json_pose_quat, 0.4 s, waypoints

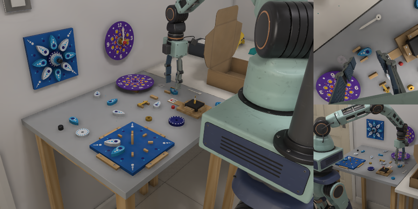R 561 -293 57, 0 1 -100, -96 26 0, 65. Camera -173 578 562, 60 -64 -48, -72 -70 2
{"arm": {"position": [0.561, -0.293, 0.057], "rotation": [0.003, -0.606, 0.795, 0.005], "gripper": 0.065}}

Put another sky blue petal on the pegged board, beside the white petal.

{"arm": {"position": [0.563, -0.296, 0.025], "rotation": [-0.002, -0.621, 0.784, -0.001]}}
